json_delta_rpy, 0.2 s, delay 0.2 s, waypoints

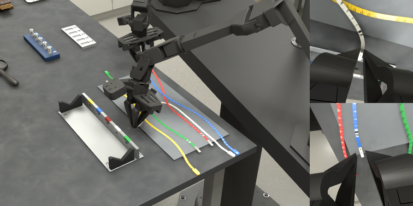R 346 -117 37, 0 0 -100, 98 20 0, 16. L 482 165 33, 24 4 -97, -20 98 -1, 6. Camera 842 1137 859, -32 -74 -59, -92 39 1

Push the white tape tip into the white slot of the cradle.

{"right": {"position": {"x": 0.1, "y": 0.3, "z": 0.6}, "rotation": {"roll": -0.2, "pitch": -0.1, "yaw": 0.7}}, "left": {"position": {"x": 16.0, "y": 1.8, "z": -2.0}, "rotation": {"roll": -0.1, "pitch": -0.3, "yaw": -0.2}, "grip": 0.08}}
